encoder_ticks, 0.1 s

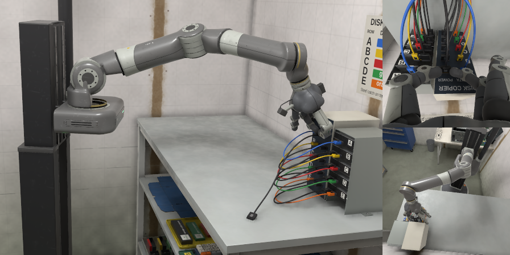R joints -10 68 -72 63 63 93 171, 836 -185 222, 45 21 -87, -33 94 6, 16, tips 0 -21 158, 30 108 170, 0 18 161, -30 98 174. Torso joints 774. Base. Camera 432 -1662 613, 0 97 -26, 100 2 5
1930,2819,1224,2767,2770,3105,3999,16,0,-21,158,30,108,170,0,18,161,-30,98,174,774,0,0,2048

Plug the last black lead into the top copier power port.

1934,2824,1223,2755,2772,3104,4011,1,0,-12,153,30,108,171,0,2,152,-30,94,176,774,0,0,2048
